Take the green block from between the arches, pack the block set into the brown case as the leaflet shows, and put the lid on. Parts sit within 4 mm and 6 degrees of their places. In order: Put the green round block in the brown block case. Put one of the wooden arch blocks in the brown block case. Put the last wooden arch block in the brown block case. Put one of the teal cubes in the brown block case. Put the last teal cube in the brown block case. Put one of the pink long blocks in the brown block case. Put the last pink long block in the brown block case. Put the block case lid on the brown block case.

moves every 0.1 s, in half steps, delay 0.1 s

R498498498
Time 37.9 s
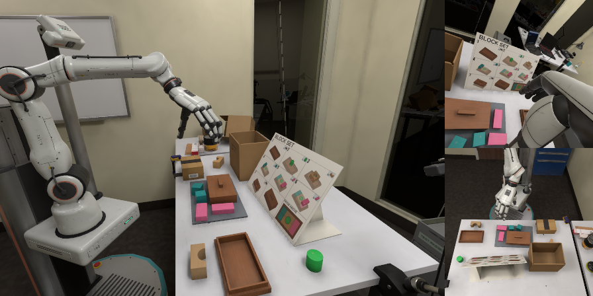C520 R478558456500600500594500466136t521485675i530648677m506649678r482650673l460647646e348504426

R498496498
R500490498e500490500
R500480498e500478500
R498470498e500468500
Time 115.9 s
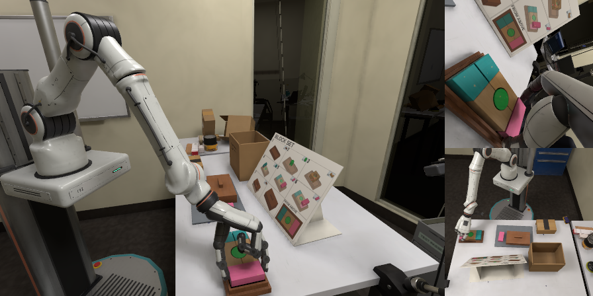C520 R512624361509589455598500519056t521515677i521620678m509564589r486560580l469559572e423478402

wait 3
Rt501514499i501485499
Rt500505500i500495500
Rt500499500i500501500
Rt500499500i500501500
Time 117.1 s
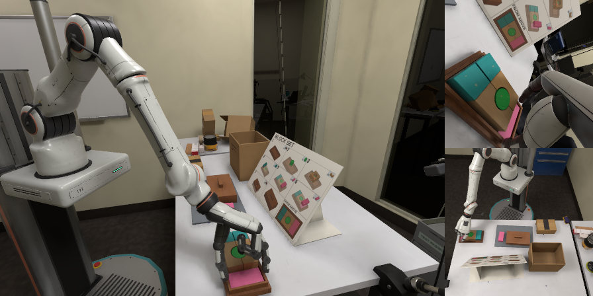C520 R512625360509589455598500519061t521512677i521623678m509564589r486560580l469559572e423479401

Rt500499500m500500509r500498510l501499504
R498494502t500497500i500503500m500500508l501497505
R498472502t500494500i500506500m500499507r500499506l501498504
R496448508m500499505r500500503l501498504
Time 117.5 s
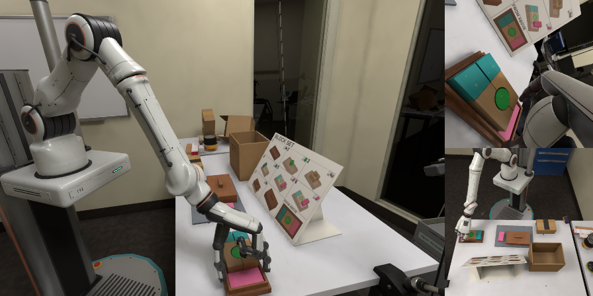C520 R512624361509589455598500519068t521506677i521627678m509563600r486557590l469556579e423478401

R491444540500502498500
R487454575500504496500l500501502
R483472595500504496500l500501502
R482484601502504498500
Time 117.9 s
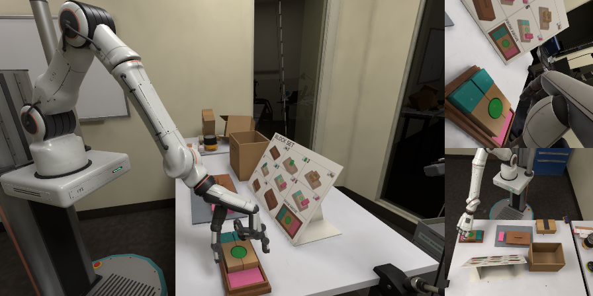C520 R511615367510589455598498518076t521500677i521633678m509562605r486557593l470554582e418470408

R482492603502504500500
R482492603
R482494605500502500500
R482496603
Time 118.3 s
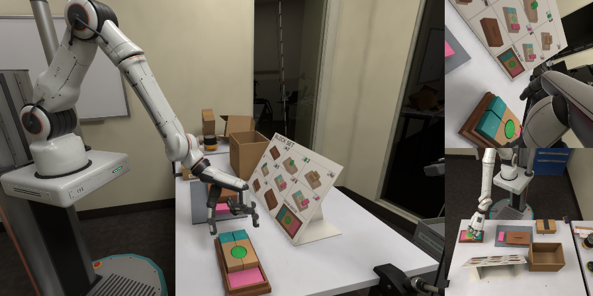C520 R508611389510589455599496515076t521500677i521633678m509562605r486557593l470555584e416465420

R482496603502502502500
R482496601502504502500
R482498601500504502500
R482500599
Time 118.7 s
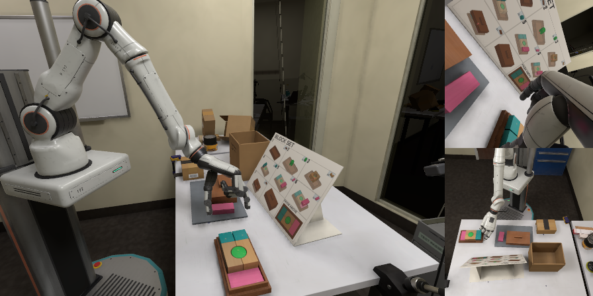C520 R503610415509589456599496512076t521500677i521633678m509562605r486557593l470555584e414463432

R482506597498502502500
R483512591498504504500
R489526568498506504500
R494538544498504504500
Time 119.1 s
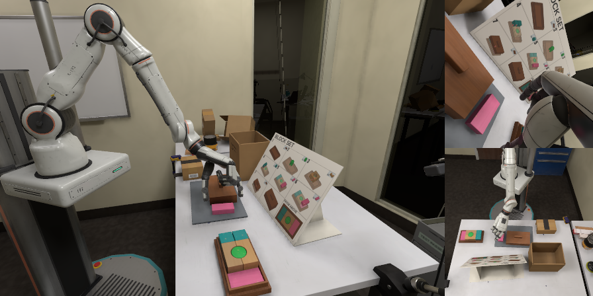C520 R500611434507588454599497510076t521500677i521633678m509562605r486557593l470555584e413464445

R497542518
R496536504
R498520498502500500500
hold
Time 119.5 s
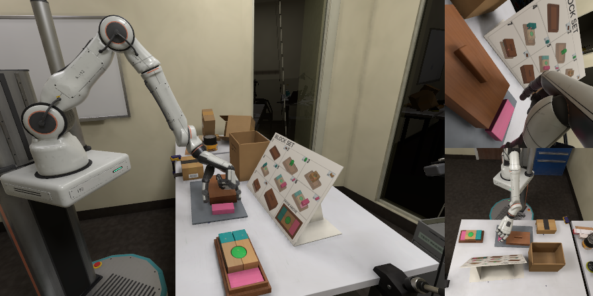C520 R498621442504588453600500508076t521500677i521633678m509562605r486557593l470555584e419470450

hold
hold
R498510498t500502500i500497500
R498522498500502500500t500504500i500496500
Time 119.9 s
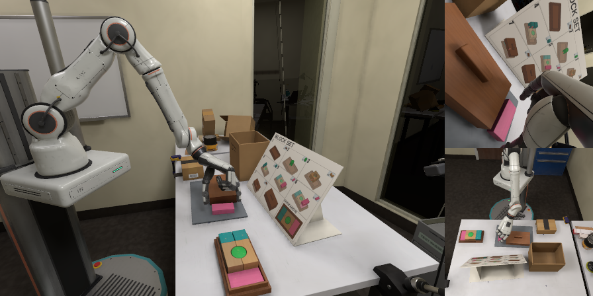C520 R499621442504588453600500508076t521500677i521633678m509562605r486557593l470555584e419470450

R496526498
R496522500t500504500i500496500
R498516500t500501500i500499500
R498514500t500503500i500496500m500500499
